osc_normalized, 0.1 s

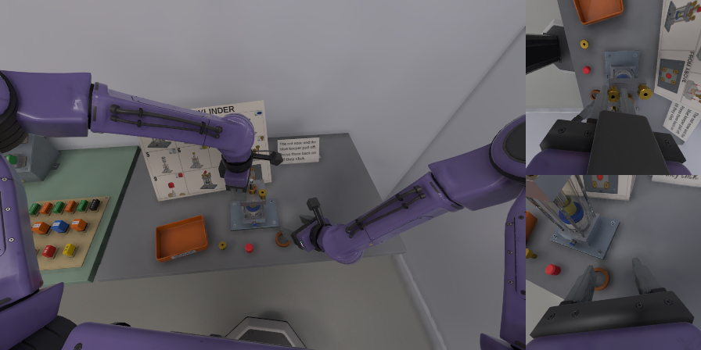R 434 -59 55, 52 45 -73, 66 -76 0, 65. L 456 99 182, 0 0 -100, 100 -1 0, 22. Base. Head 6 51. Camera 126 8 684, 62 6 -78, 10 -99 0

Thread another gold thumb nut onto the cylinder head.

[0.000, 0.000, 0.000, 0.000, 0.000, 0.000, -0.39, 0.000, 0.000, 0.000, 0.002, 0.002, -0.181, 1.00, 0.000, 0.000, 0.000, 0.000, 0.000]
